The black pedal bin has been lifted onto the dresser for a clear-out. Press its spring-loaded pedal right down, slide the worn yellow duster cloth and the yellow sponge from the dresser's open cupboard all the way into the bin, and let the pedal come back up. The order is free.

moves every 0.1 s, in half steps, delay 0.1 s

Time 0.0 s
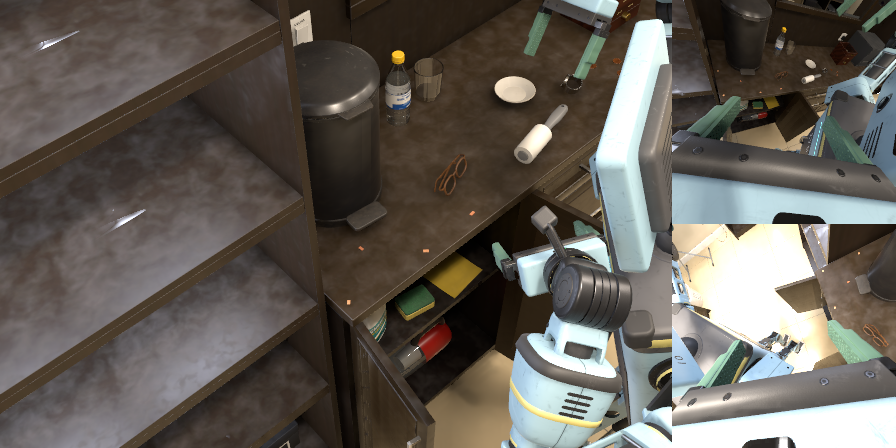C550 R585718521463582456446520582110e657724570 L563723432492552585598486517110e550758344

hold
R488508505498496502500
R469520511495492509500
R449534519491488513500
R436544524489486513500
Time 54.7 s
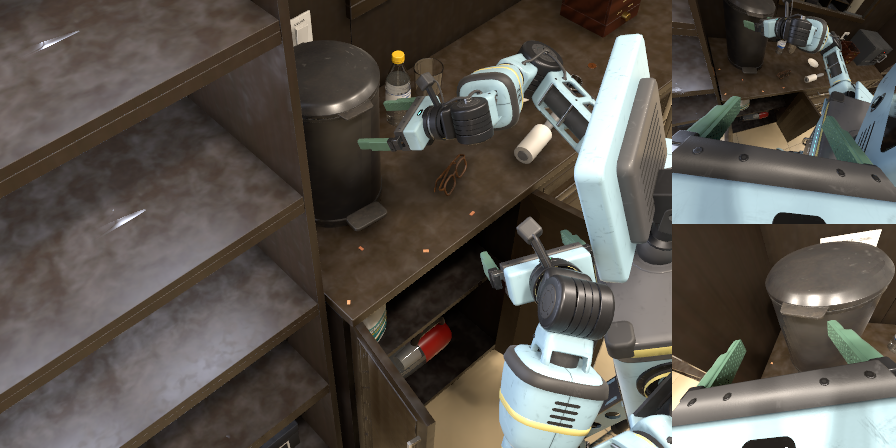C550 R506767543418538542545500589110e592769582 L560728432492552585597486517110e549762342

done
